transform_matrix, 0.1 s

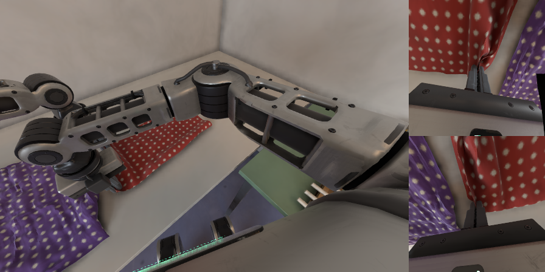R 311 174 821, 0 0 -100, 39 -92 0, 2. L 457 213 829, 0 0 -100, -39 92 -1, 3. Base. Head -17 52. Camera 112 -22 1213, 59 -18 -78, -30 -96 0
right matrix: 0.921 0.390 -0.002 0.311 0.390 -0.921 0.001 0.174 -0.001 -0.001 -1.000 0.821; gripper: 0.002
left matrix: -0.922 -0.387 0.004 0.457 -0.387 0.922 -0.005 0.213 -0.002 -0.006 -1.000 0.829; gripper: 0.003
base: 0.000 0.000 0.000
head: -0.301 0.900

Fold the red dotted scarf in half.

right matrix: 0.921 0.390 -0.002 0.311 0.390 -0.921 0.001 0.174 -0.002 -0.002 -1.000 0.821; gripper: 0.024
left matrix: -0.922 -0.388 0.004 0.457 -0.388 0.922 -0.005 0.213 -0.002 -0.006 -1.000 0.829; gripper: 0.004
